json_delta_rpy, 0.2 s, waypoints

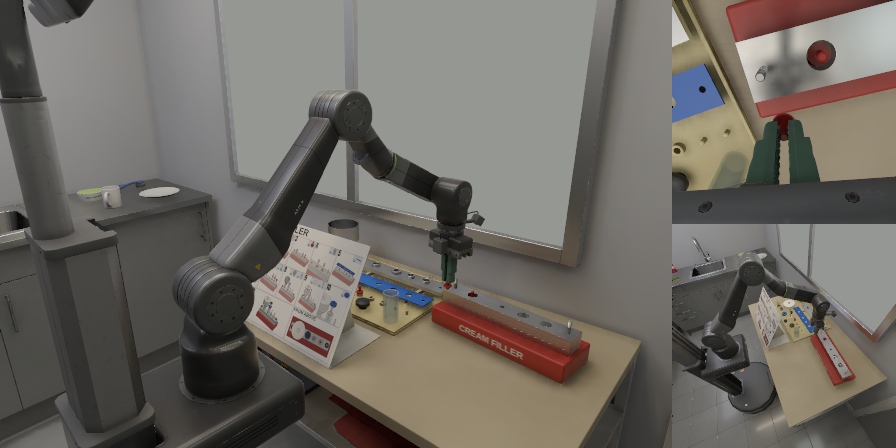R 663 -117 143, 0 0 -100, -21 -98 0, 7. Base. Camera -298 -728 665, 65 70 -32, 73 -69 -2

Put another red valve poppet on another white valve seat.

{"arm": {"position": {"x": 9.9, "y": -55.3, "z": 5.2}, "rotation": {"roll": -0.3, "pitch": 0.0, "yaw": -0.2}, "grip": 0.00}}
